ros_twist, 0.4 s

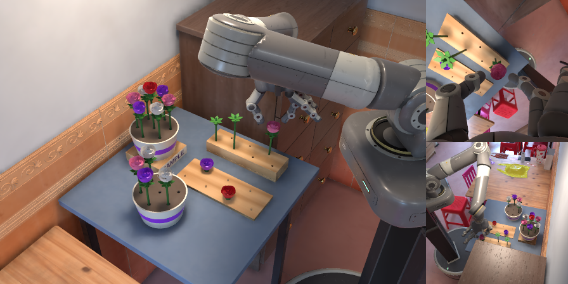R 233 -363 970, -4 1 -100, -99 12 4, 49, tips 0 -37 176, 30 125 157, 0 35 178, -30 124 157. Base. Camera 574 713 1827, -11 -75 -65, -99 15 0

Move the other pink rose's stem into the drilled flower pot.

twist: {linear: {x: 0.000, y: -0.001, z: -0.031}, angular: {x: 0.00, y: 0.00, z: 0.00}}
gripper: {position: 0.049}
thumb: {thumb_x: 0.000, thumb_y: 0.000, thumb_z: 0.000}
index: {index_x: 0.000, index_y: 0.000, index_z: 0.000}
middle: {middle_x: 0.000, middle_y: 0.000, middle_z: 0.000}
ring: {ring_x: 0.000, ring_y: 0.000, ring_z: 0.000}
cmd_vel: {linear: {x: 0.000, y: 0.000}, angular: {z: 0.000}}
